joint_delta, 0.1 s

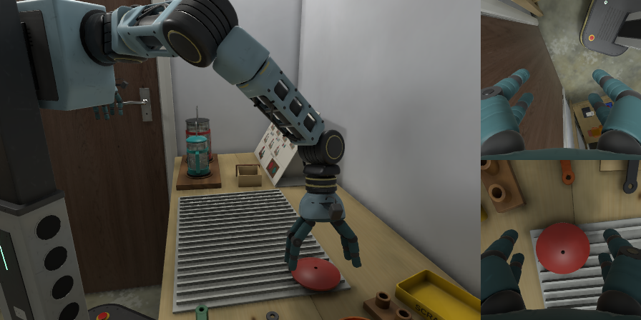R joints 80 117 -129 80 -92 50 29, 49 -693 824, -23 -12 -97, -48 88 0, 109, tips 19 -63 131, 19 63 131, -19 63 131, -19 -62 132. L joints 83 62 -88 126 -95 89 -101, 383 202 999, 0 0 -100, -97 -26 0, 80, tips 19 48 131, 19 -48 131, -19 -48 131, -19 48 131. Torso joints 759. Base. Camera -480 -764 1201, 86 40 -32, 42 -91 -1

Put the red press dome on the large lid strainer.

R488502488519471451425499t500500500i500500500m500499500r500500500 L500500500500500500500501t500500500i500500500m500500500r500500500 B500500500
